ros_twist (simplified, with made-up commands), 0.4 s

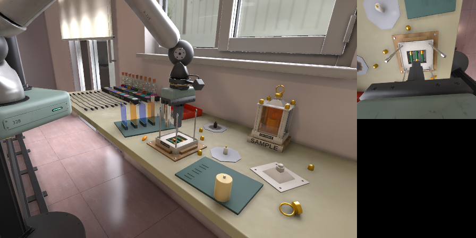R 564 186 824, 0 0 -100, -53 -85 0, 0. Base. Camera 715 -400 1052, -23 91 -33, 96 26 5

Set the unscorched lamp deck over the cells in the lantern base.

twist: {linear: {x: 0.039, y: -0.002, z: 0.177}, angular: {x: 0.00, y: -0.01, z: 0.00}}
gripper: {position: 0.030}
cmd_vel: {linear: {x: 0.000, y: 0.000}, angular: {z: 0.000}}
